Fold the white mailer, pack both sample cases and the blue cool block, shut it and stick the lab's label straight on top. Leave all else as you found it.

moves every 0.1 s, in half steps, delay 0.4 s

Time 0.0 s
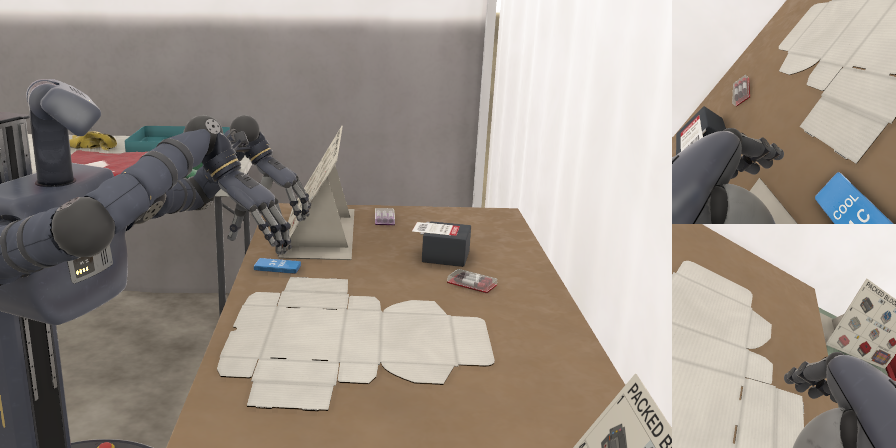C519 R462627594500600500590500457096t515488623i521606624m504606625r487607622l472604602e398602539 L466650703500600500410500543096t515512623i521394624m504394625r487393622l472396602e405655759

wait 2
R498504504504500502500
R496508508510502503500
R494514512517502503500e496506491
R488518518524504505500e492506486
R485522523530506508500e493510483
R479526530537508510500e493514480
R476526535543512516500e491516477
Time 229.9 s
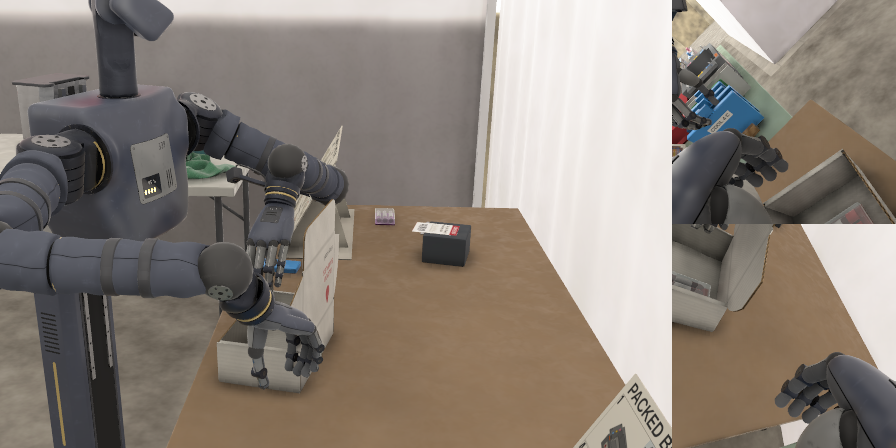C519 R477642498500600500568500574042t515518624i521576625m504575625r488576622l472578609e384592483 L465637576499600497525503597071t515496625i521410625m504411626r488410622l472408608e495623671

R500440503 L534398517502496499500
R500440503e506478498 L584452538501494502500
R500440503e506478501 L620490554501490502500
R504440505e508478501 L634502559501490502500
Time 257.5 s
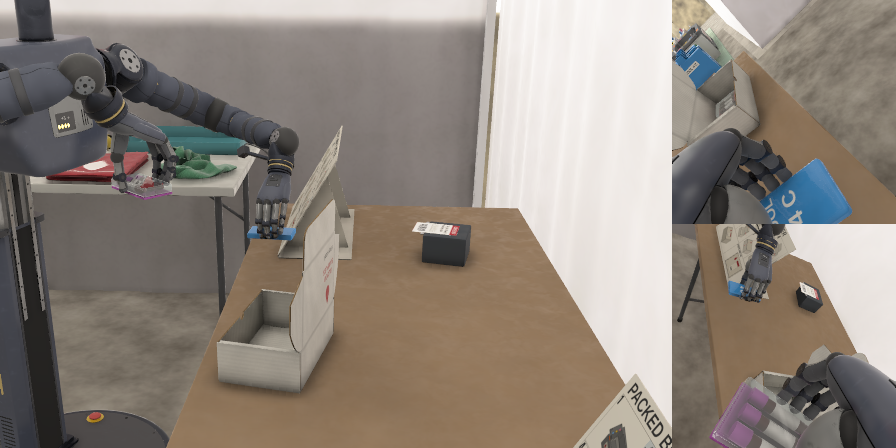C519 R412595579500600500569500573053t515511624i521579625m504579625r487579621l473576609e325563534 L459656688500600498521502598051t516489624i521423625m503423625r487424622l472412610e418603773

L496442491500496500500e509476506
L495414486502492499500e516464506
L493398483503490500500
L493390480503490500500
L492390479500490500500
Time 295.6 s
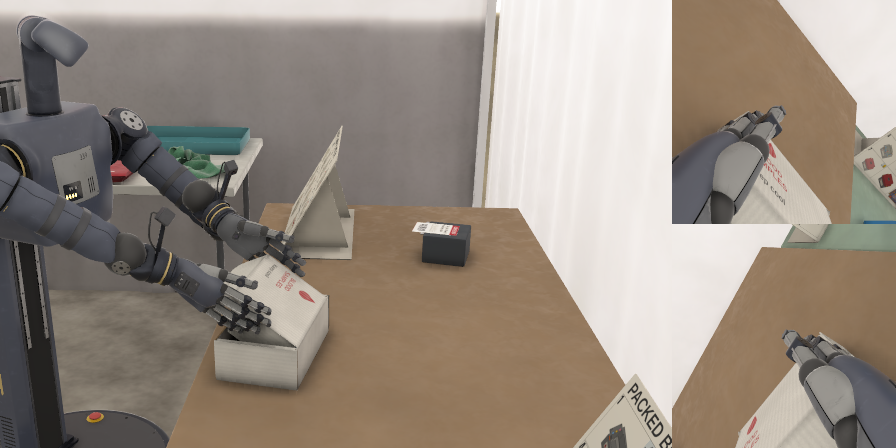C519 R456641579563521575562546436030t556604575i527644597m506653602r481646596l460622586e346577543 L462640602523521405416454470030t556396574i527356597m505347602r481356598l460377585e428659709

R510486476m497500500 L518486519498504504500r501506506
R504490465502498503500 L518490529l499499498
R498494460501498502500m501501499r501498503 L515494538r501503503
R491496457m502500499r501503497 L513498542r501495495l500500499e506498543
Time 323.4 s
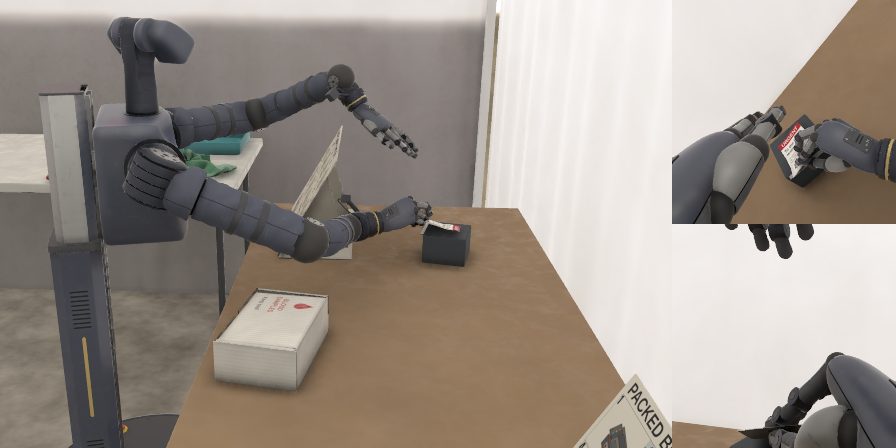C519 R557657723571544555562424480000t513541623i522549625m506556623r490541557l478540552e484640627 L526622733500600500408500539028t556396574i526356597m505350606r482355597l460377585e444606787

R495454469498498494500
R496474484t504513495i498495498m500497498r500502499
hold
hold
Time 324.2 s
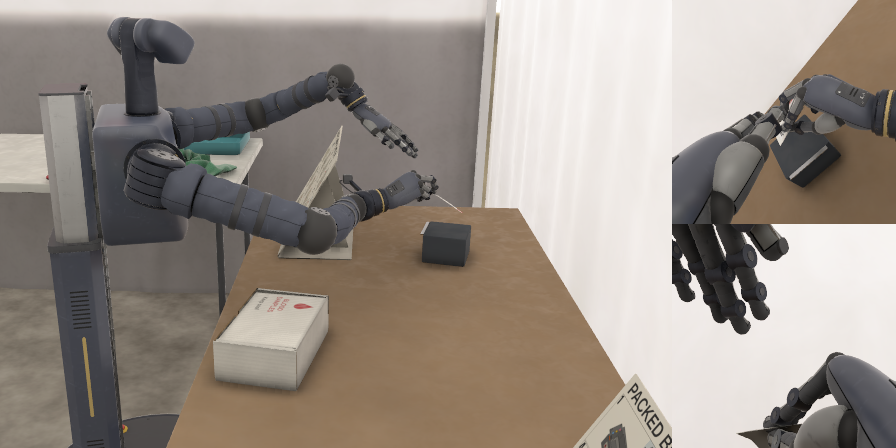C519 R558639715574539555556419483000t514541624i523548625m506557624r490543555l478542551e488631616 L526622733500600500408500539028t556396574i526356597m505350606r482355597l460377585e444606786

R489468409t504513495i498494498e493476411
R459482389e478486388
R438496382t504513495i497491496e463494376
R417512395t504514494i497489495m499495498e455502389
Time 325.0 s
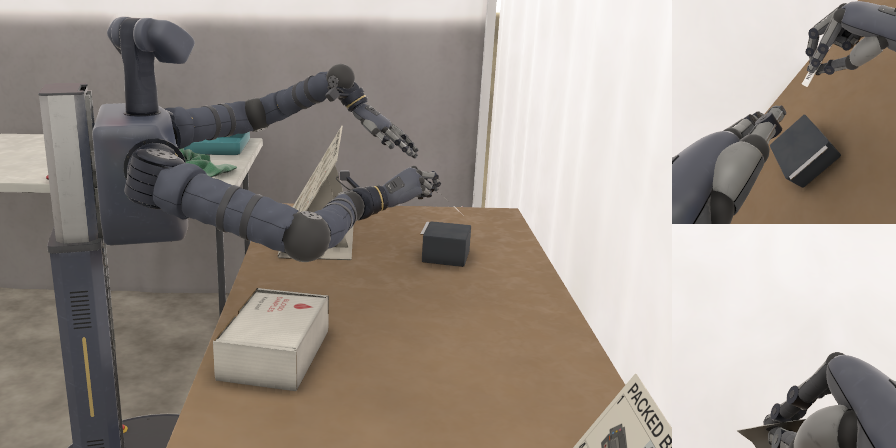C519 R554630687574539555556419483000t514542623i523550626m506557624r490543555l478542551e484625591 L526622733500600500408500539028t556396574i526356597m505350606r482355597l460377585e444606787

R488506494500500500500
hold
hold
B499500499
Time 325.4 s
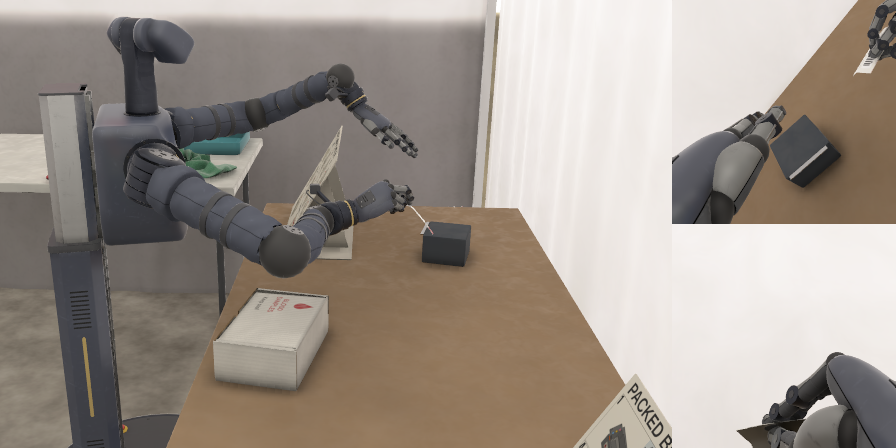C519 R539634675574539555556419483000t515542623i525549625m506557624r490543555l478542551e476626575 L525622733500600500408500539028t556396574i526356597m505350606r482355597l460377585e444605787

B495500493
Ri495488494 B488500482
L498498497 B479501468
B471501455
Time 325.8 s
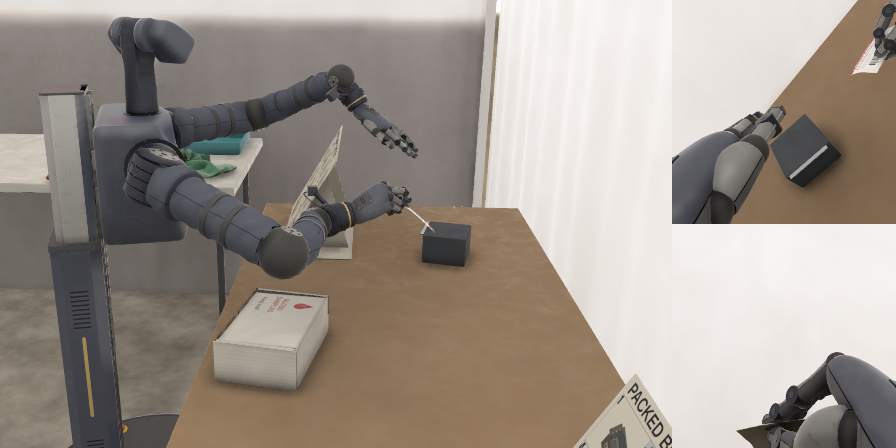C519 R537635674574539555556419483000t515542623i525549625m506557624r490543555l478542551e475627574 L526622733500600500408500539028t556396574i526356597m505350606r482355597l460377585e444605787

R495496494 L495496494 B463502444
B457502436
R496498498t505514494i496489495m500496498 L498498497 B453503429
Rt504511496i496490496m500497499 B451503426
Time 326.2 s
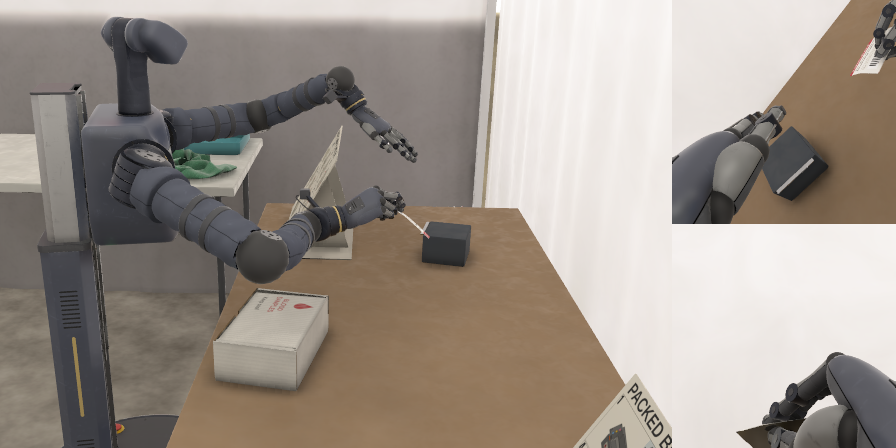C519 R531635663577539549555419479000t515542623i525549625m506557624r490543555l478542551e465627568 L524623722500600500411500545028t556396574i526356597m505350606r482355597l460377585e445606782

R497500500500502500500 B449504424
Rt504511496 B450504425
B452503428
B456503435
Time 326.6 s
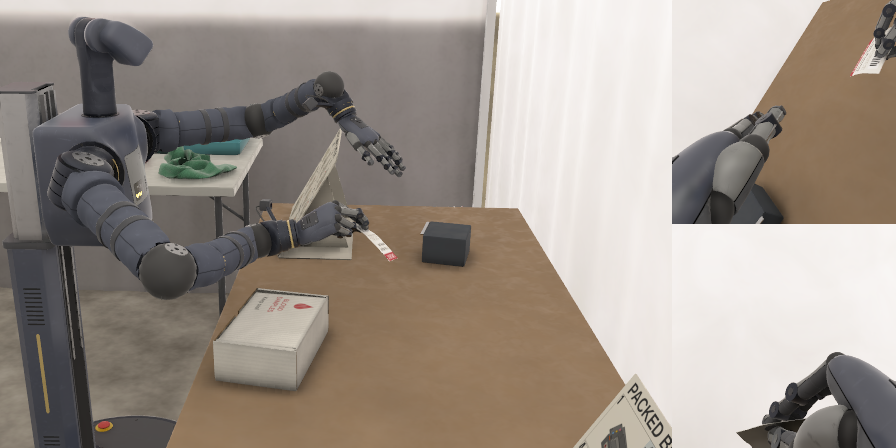C519 R508635631586539533549419469000t515542623i525549625m506557624r490543555l478542551e427626552 L512622690500600500421500562028t556396574i526356597m505350606r482355597l460377585e448605766

B461502442
L502502503 B467502451
R504500502 B475501463
B483501476
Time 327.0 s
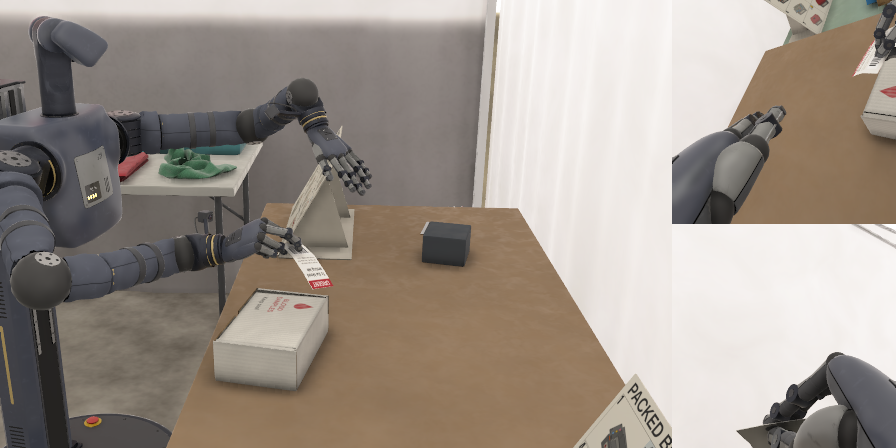C519 R475635601591539513541419458000t515542623i524549625m506557624r490543555l478542551e378627542 L492622658500600500437500577028t556396574i526356597m505350606r482355597l460377585e446605745

L505502504 B492501489
R507502503 L506502505
hold
R503502500
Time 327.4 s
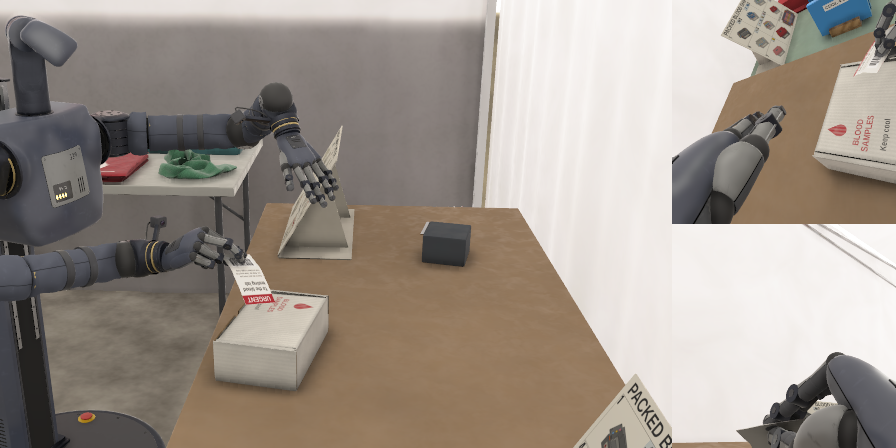C519 R451635587592539501535419453000t515542623i524549625m506557624r490543555l478542551e345627541 L476622641500600500448500585028t556396574i526356597m505350606r482355597l460377585e442606733

hold
hold
R498500501500498500500
hold
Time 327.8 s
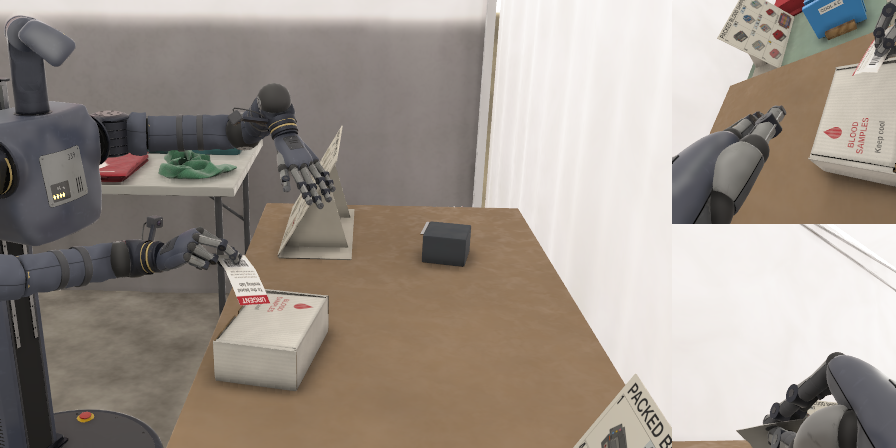C519 R451635587592539500535419453000t515542623i524549625m506557624r490543555l478542551e341627542 L476622641500600500449500586028t556396574i526356597m505350606r482355597l460377585e441606732

R500500500
hold
hold
Re497510502 B500500500
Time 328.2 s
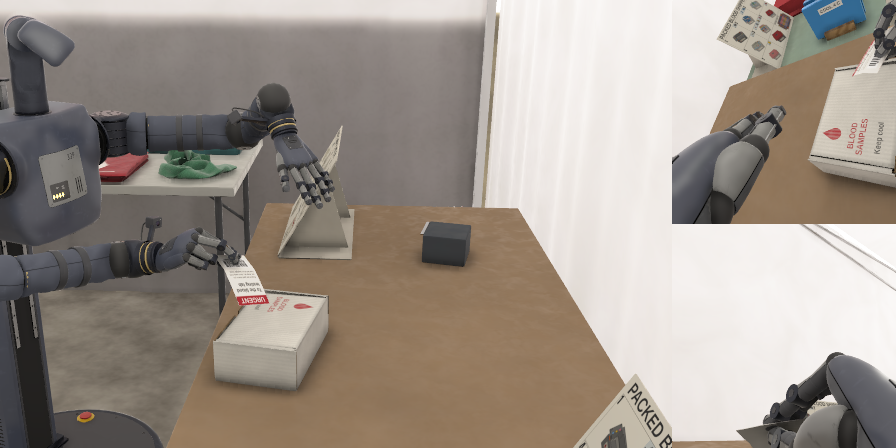C519 R450635587592539500535419453000t515542623i524549625m506557624r490543555l478542551e340627542 L475622641500600500449500586028t556396574i526356597m505350606r482355597l460377585e442606732

Re489530505
Re484548512
Re482556516
Rt505511496i496489495m500497498e483554517
Re482556520
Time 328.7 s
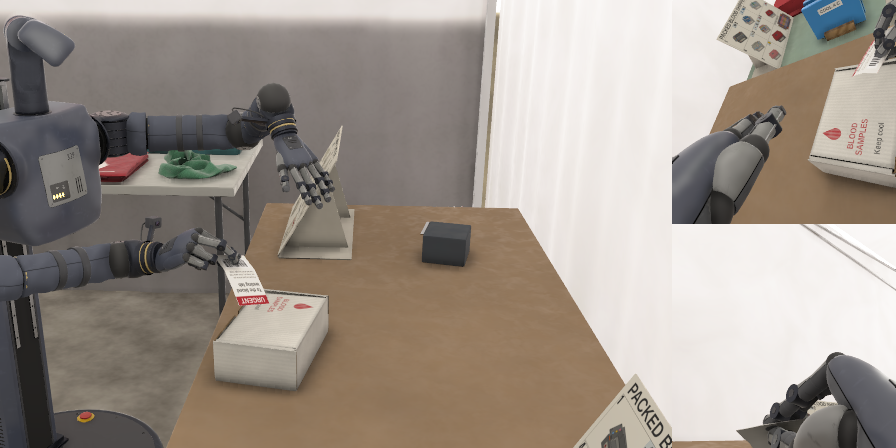C519 R450635587592539500535419453000t515542623i524549625m506557624r490543555l478542551e340627542 L476622641500600500449500586028t556396574i526356597m505350606r482355597l460377585e442605732

Re483558524
Re484558529
Re486558532
Re487558537
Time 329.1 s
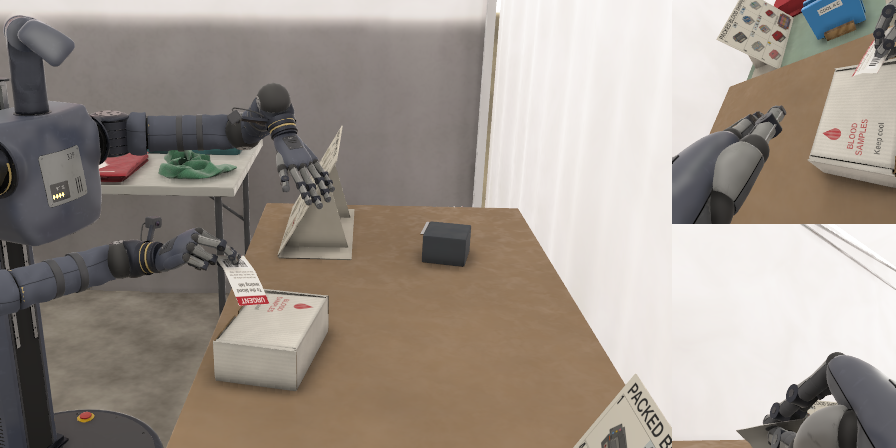C519 R450635587592539501535419453000t515542623i524550625m506557624r490543555l478542551e336638545 L475622641500600500449500586028t556396574i526356597m505350606r482355597l460377585e442606732

Re488558541
Re490556544
R504500499499492498500e487538529 L502508496497502500500
R517500493499476498500e485500496 L507522490494508499500
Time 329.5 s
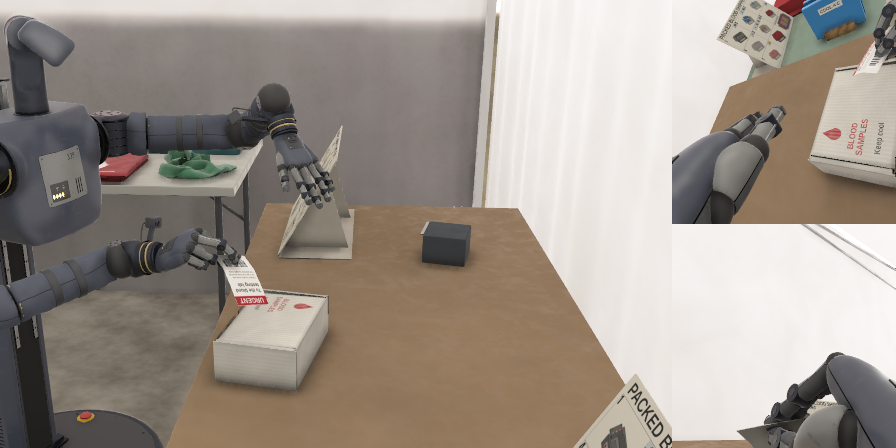C519 R450635587592539501535419453000t515542623i523550625m506557624r490543555l478542551e333650551 L475622641500600500449500586028t556396574i526356597m505350606r482355597l460377585e442606732

R529500486499458498500 L514534482493514500500
R540500481500442497500t505512495i497488495 L518542477491516501500
R547500476500432497500t505514494m500496498 L519548474490518500500
R549500475500430500500t505516493i497486494m500495498 L523556474487520499500
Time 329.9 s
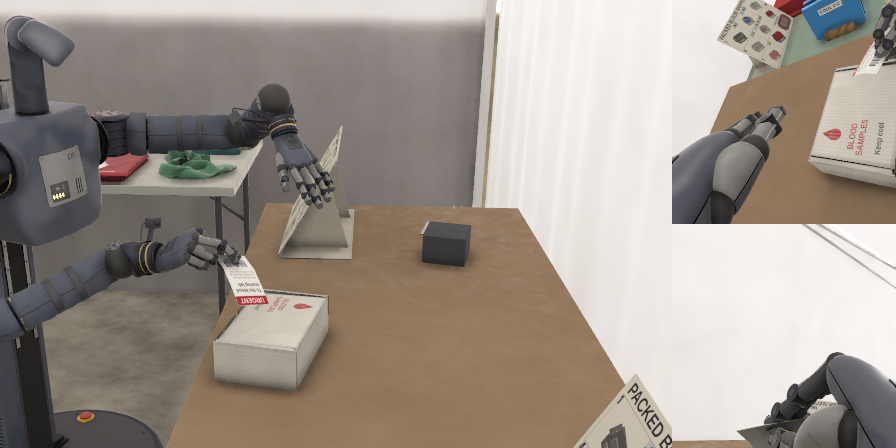C519 R451635587592539502536419454000t515542623i523550625m506557624r490543555l478542551e330661558 L476623640500600499449501586028t556396574i526356597m505350606r482355597l460377585e442606732

R538508480500442500500t505517493 L526562471484522499500
R522528489500466500500i495486494 L527564469484524499500
R508548497500486500500m499494497 L524564468486524498500
R500556500t505515494i494488494m499495498 L524562468486524498500
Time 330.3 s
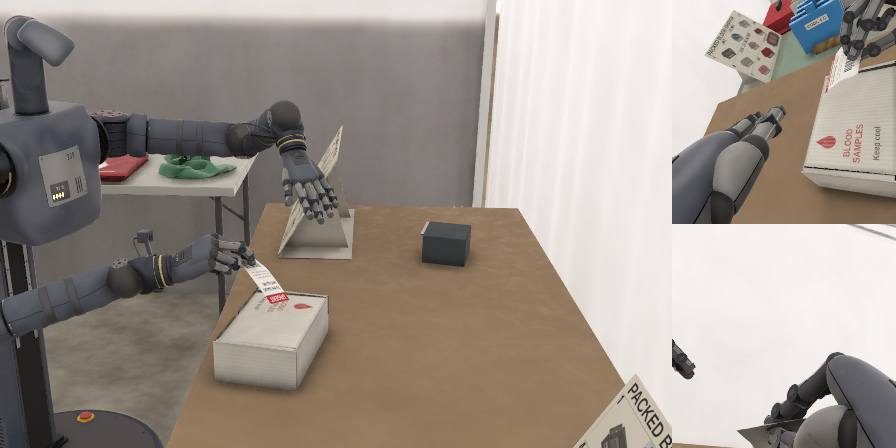C519 R458635585585538537549418471000t515542623i523550625m506557624r490543555l478542551e331654553 L479631636499600493459506591028t556396574i526356597m505350606r482355597l460377585e441612730

R492554503i498489495m500496498 L523558471486522498500
R484552504m500497499 L520550476487518499500
R478546504t509516494i502490496 L515542479490516500500
R479536505t508512496i501491496m500498499 L512534482492514499500
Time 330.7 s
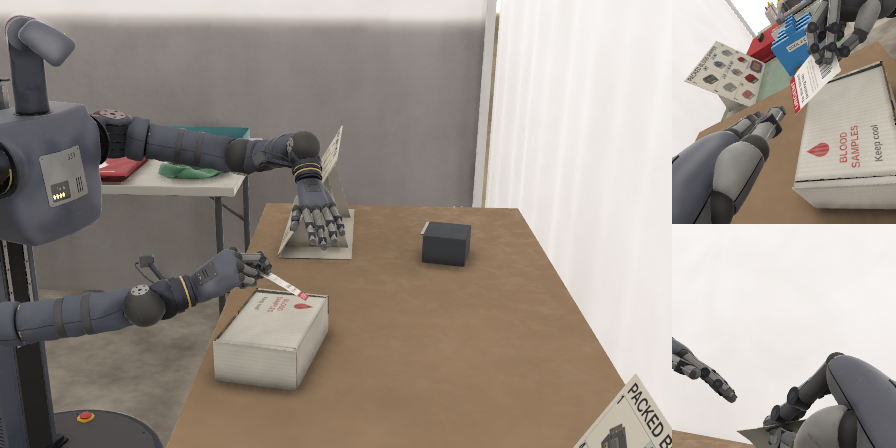C519 R463641583571538559555418486000t514542623i522549625m506557624r490543555l478542551e338652554 L484645629498598483476516596028t556396574i526356597m505350606r482355597l460377585e441622725

R485522506i499490496 L509526486494510499500
hold
R498500501
hold
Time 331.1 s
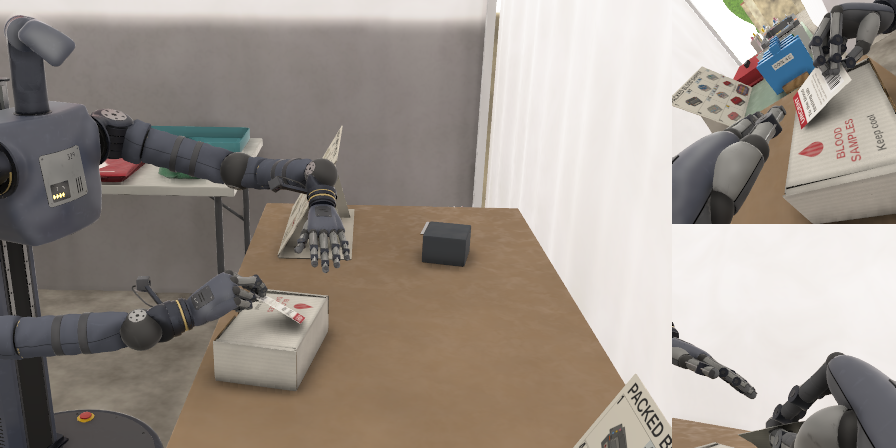C519 R460652583571538559555418486000t513542623i522549625m506557624r490543555l478542551e335659558 L489656623495597474490525596028t556396574i526356597m505350606r482355597l460377585e439628716

hold
L500500500
hold
R500496500507504500500
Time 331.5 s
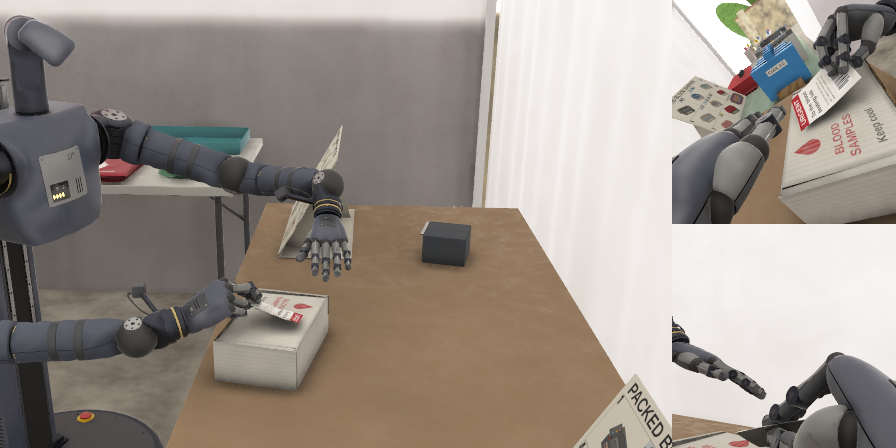C519 R459655584571538559555418486000t515541623i525549625m507558624r490543555l478542551e333660559 L490659621494596472494528596028t556396574i526356597m505350606r482355597l460377585e438629712

R501492502516510498500i495489496
R504494505524516495500
R505498504528518495500
R502508503526516496500t507513495
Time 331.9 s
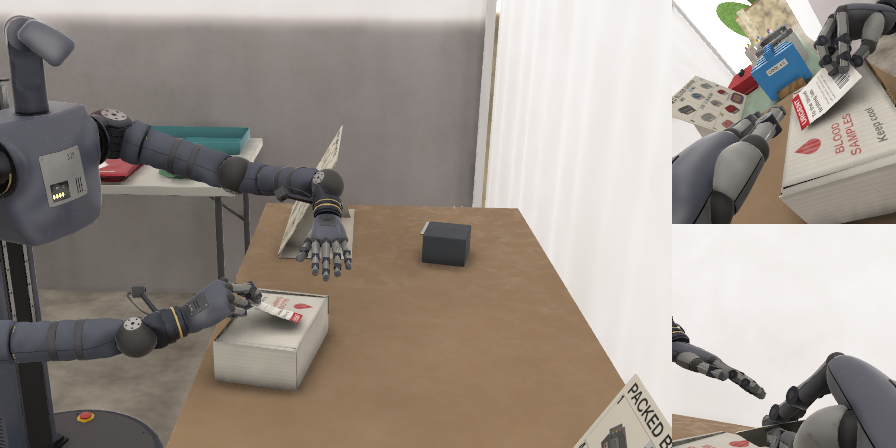C519 R458655584571538559555418486000t515541624i525549625m507558624r490543555l478542551e333660559 L490659621494596472494528596028t556396574i526356597m505350606r482355597l460377585e438629712

R501514502519514496500i498490496
R500512500510508497500
Rt507514495
hold
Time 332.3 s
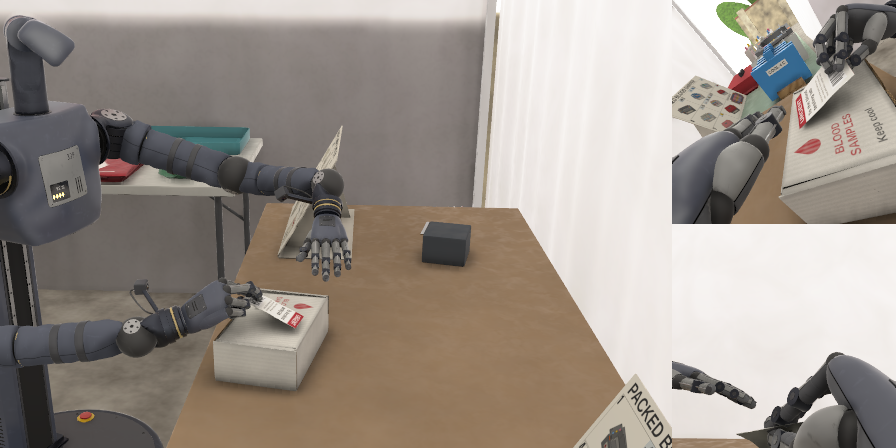C519 R459653584578527557551420468000t514541624i522548625m507557624r490543555l478542551e332667566 L490659621494596472494527596028t556396574i526356597m505350606r482355597l460377585e438629712

hold
L486502483504500499500
L470506462512500499500
L454510442517502500500e499482461
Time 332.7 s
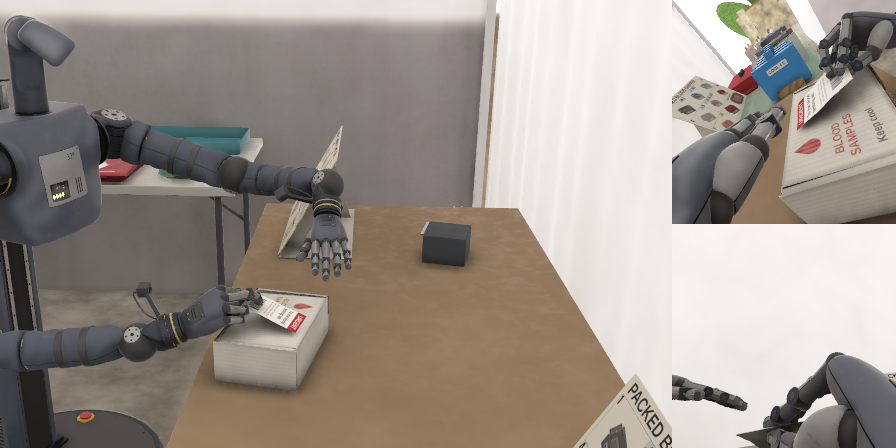C519 R460655584581520554547423458000t515541624i524548625m507558624r490543555l478542551e331673573 L490659621494596472494528596028t556396574i526356597m505350606r482355597l460377585e438629712

L448510434520500500500
L455508441517500500500
L465510459512500499500
L479526481507500500500
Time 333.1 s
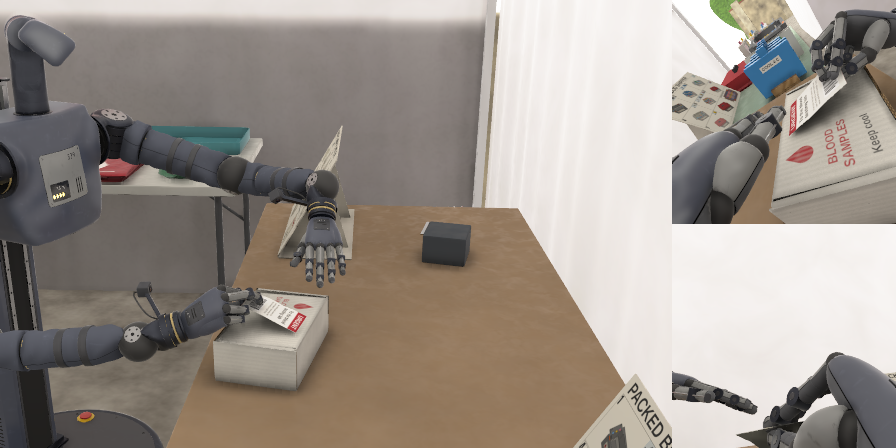C519 R460655585581521554547423458000t515541624i524548625m507558624r490543555l478542551e331673573 L486660616494597477494522597028t556396574i526356597m505350606r482355597l460377585e438629710

L485544496
L492546503
L497538502
L498532501m499497496
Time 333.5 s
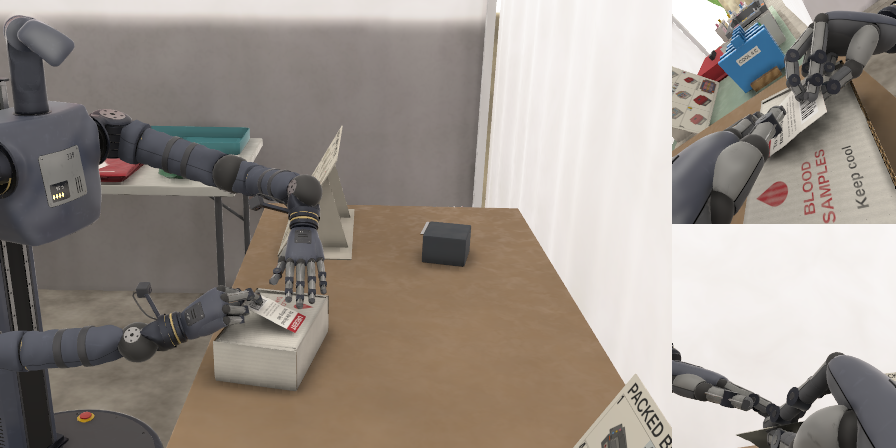C519 R460655584581520554547423458000t515541624i524548625m507558624r490543555l478542551e331673573 L477662605494599489495511599028t556396574i526356597m505350606r482355597l460377585e437625700

L498532501m499502502
L500532503m498500499
Rt507516494 L500532503t499500501i500501501m498501500
Rt508518493i496488495m499498500 Lt498500501m498504503
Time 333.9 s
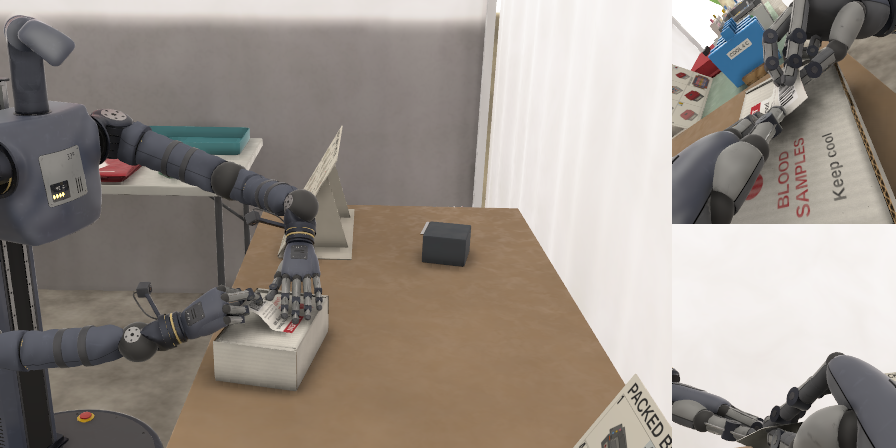C519 R460655584581521554547423458000t515541624i524548625m507557624r490543555l478542551e331673573 L476671605494599488495511599030t556396574i526356597m506347602r482355597l460377585e436629700

Rt508520491i496487494m499497499 Li501501501m498504503r500501502
Li501502502m498504503
Lt497500502m498505503
R502502499t506519492i493486494 L500524500i501502502r500501501
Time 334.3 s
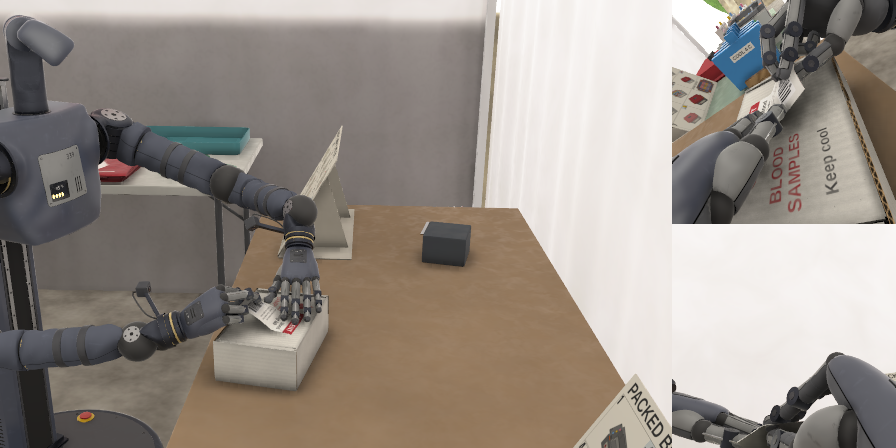C519 R459655585582521554547423458000t515541624i524549625m506556623r490543555l478542551e331673573 L476672605495599485495515599032t557396573i526355595m505344599r482354596l460377585e435632701

Lt496500503i501503503m498503500r501500500
Lm498501499r500501501
Lt495500503i501504504m498502502r500502502
Rt509519492i501486494m500499500 Lt494499503i501503504m499503504
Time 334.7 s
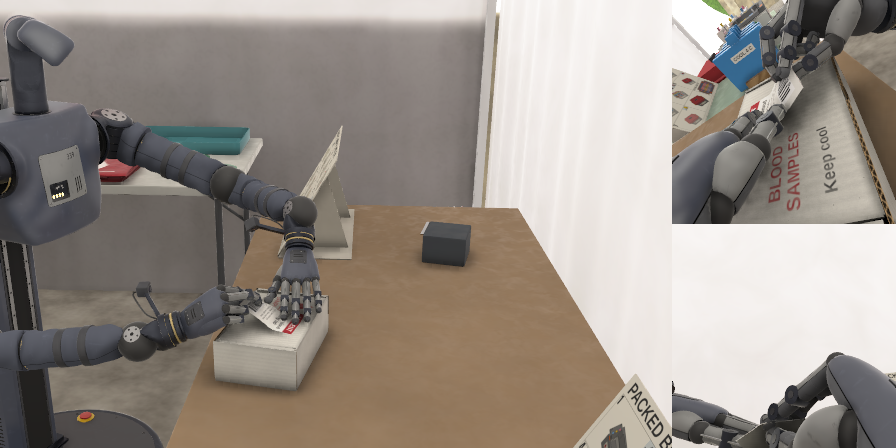C519 R459655585582521554547423458000t516541624i527548625m506555624r490543555l478542551e331673573 L476673605495599484495516599032t557396573i527355595m505344599r482354596l460377585e435633702

Rt506513495i502490496 Lr501504505
Rt502503499i501497499m501500500 Lm499504505r501505506
Rt500498500i500501501m500501500 Lt496500502i501505505m499504506
Rt500497500i498502500m500503500 Li501505505r501505506
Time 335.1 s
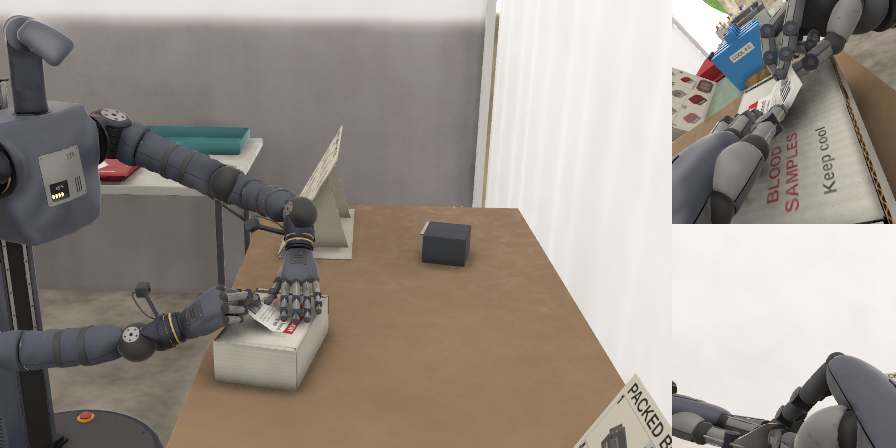C519 R459655585581521554548423458000t514541624i518550625m505554623r490543555l478542551e331673573 L476673605495599484495515599032t557397574i527355594m504344596r482353594l460377585e435633701

Rt500496500i499503500m499504500 Lt497500501m499504506r501506506
Rt501496500i499507500m500506501r500499501l500500501 Li500505505m499505506r501506507
Rt503494500i501516499m500508501r500498504l500499504 Lt499499500i499503504m499505507r501507507
Rt503493500i504513499m501505501l500499503 Lt501500499
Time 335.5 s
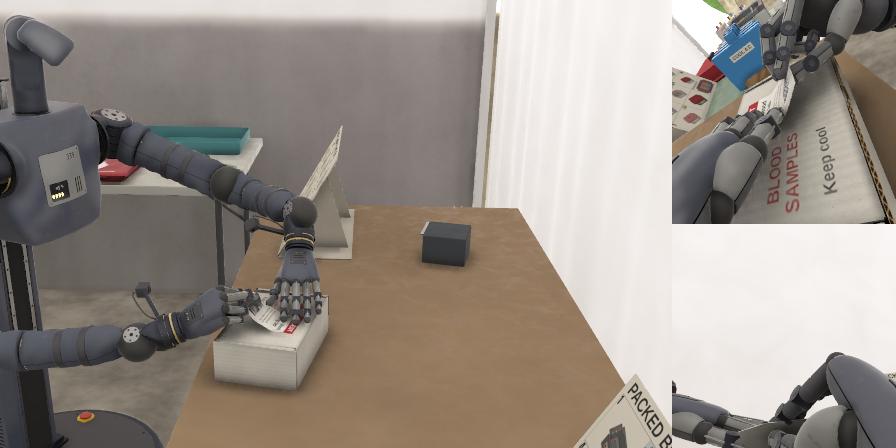C519 R459655584581521554547423458000t513539624i518552626m506555623r490543555l478542551e331673573 L476673605495599484495515599031t553396576i527356596m504344597r482353595l460377585e435632701

Rt504494500i505508500m501501501r500498506l501498505 Lm499506507r501507508
Rt504496500r500499504l501500503 Lt503501499m499506507
Ri503499500m500500501l500500503 Lt504501499m499506508
Rt504498501r500500502l500500502 Li499502502r501507508
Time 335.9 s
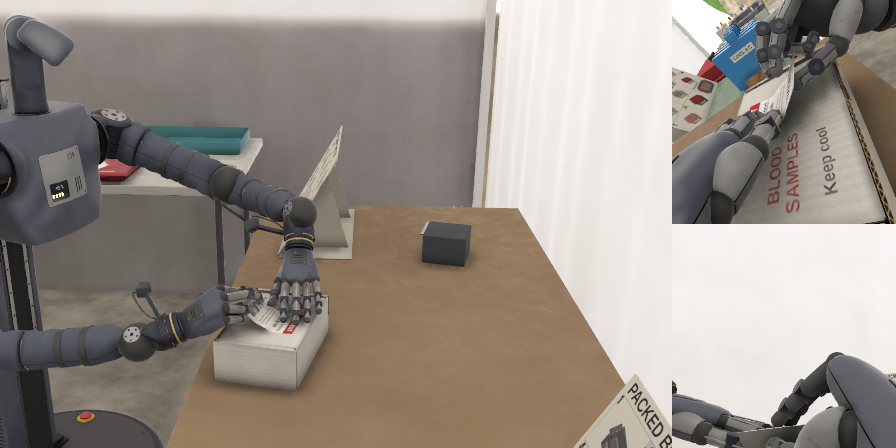C519 R459655585582520554547422458015t513532624i518560625m505563624r490542558l478541553e331673573 L476673605495599484495516599030t551396576i528358598m504344598r482354596l460377585e435632701

Rr500500502 Lm499507509
Rt504499501r500500502l501500501 Lt501500500i499501501m499507508r501508508
R500502500t503501500r500500502l501500501 Lr500507507
R490500503 Li499500501m499507508r500507508
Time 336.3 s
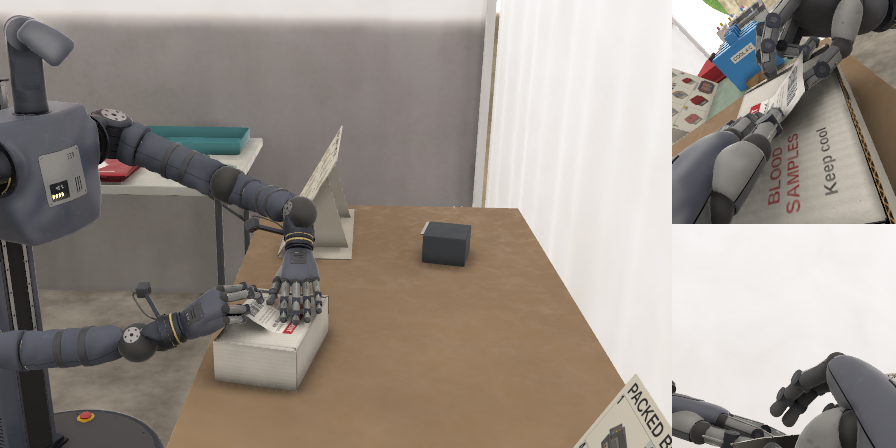C519 R459655584582520554547422458021t514528624i523564625m506563626r490541563l478540557e331673573 L476673605495599484495516599030t554396575i527358598m504344599r482354596l460377585e435633701

R481498504t500502500 Lr501508508
R478500504t498502500l500499501 Li499500500r501508508
R478502504t498502500 Li498504503r501507507
R472502505 Li499500500m499508508r501508508
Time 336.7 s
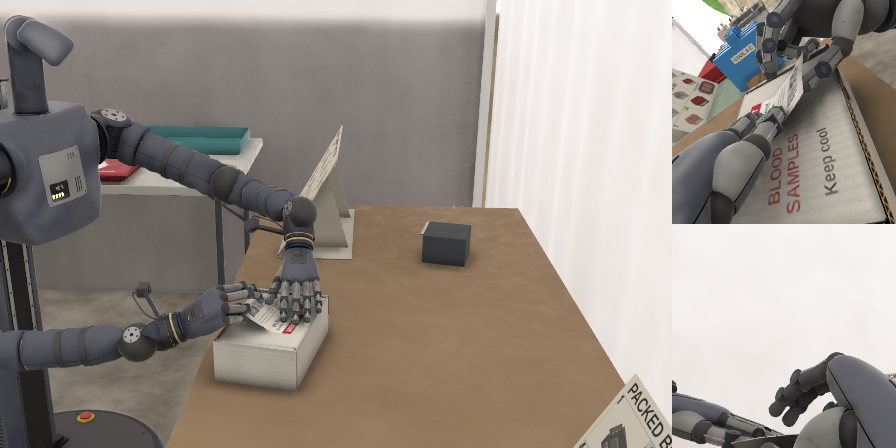C519 R459655585581520554547422458022t517527625i524564625m506564626r490540565l479540558e331673573 L476673605496599484495516599030t556396574i527358598m504344600r482355597l460377585e435633701

R466504507 Li499499498m499508508
R456508504 L499524506m499508508
R446516500 Li500499498m499510510
R441526493 Li500499497
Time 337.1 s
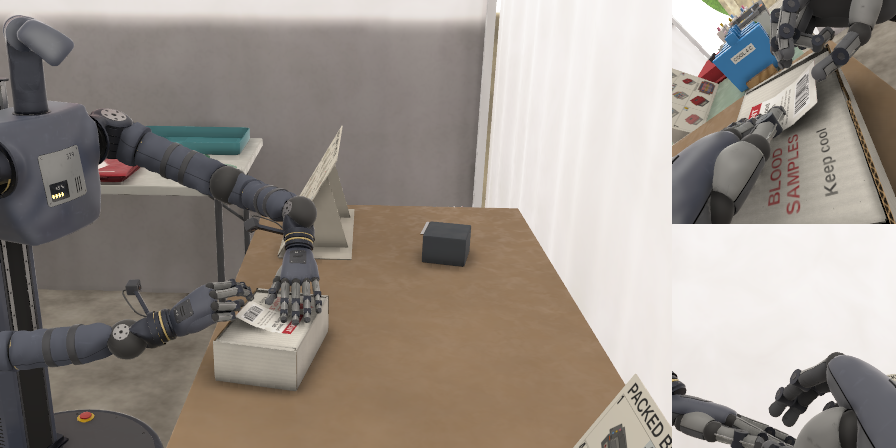C519 R454654586582520554547423458020t516529624i524564625m506564626r490540566l479539559e326674573 L476673605496599484495516599030t556396575i526358599m504345600r482355597l460377585e435633701

R452538488 Li500499497m500511511
R481550491 Li500499496
R508556494 Lr502507508
R519550496 Li500499496m500511511
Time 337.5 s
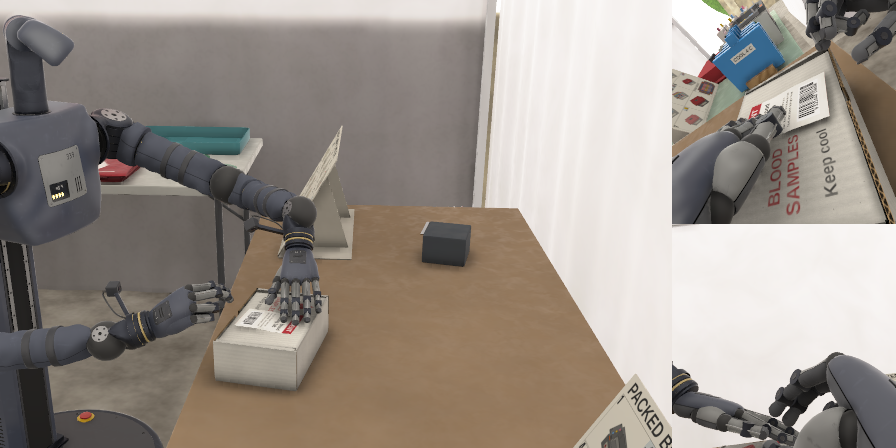C519 R444656587582521554547423458019t516530624i524564625m506564626r490540566l478539560e316675573 L476673605496599484495516599030t556396575i526358599m504345600r482355597l460377585e435633701

R518538494 Li501499499
R514524495 Lm500511512
R512514496 Lr501507507
Li500501502m500512513
